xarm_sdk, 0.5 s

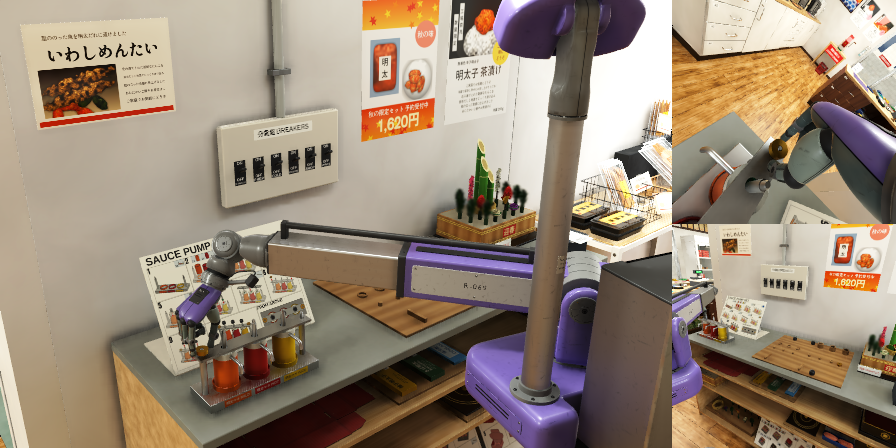R 436 690 144, 0 0 -100, -45 89 0, 16, tips 15 23 122, 15 72 123, 7 36 86, -8 32 78, -18 32 70. Base. Camera -859 898 925, 86 -35 -36, -38 -92 0
arm.set_servo_cartesian([436.0, 690.2, 144.3, -180.0, -0.1, -153.1])
arm.set_gripper_position(142)
arm.move_thumb(15.3, 23.5, 122.2)
arm.move_index(15.4, 71.7, 122.7)
arm.move_middle(6.5, 36.3, 86.3)
arm.move_ring(-8.2, 31.5, 77.9)
arm.move_little(-18.3, 32.3, 70.0)
base.move(0.0, 0.0, 0.0)

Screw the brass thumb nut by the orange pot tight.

arm.set_servo_cartesian([434.5, 690.6, 144.0, -179.9, -0.2, -155.1])
arm.set_gripper_position(80)
arm.move_thumb(15.2, 27.8, 121.4)
arm.move_index(15.5, 68.4, 122.7)
arm.move_middle(6.3, 36.0, 86.7)
arm.move_ring(-8.2, 31.2, 76.6)
arm.move_little(-17.9, 32.3, 71.1)
base.move(0.0, -0.1, 0.0)
